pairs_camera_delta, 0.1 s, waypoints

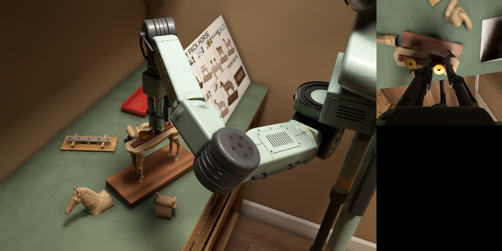R -72 -17 1017, -2 80 60, 56 -49 67, 32. Base. Camera 792, 2 -80 -60

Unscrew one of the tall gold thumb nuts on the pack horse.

position x=-1 y=+0 z=-1 rotation rx=-0.3 ry=+7.6 rz=+5.8 grip=-16 | base forward=+0 left=+0 turn_left=+0.0
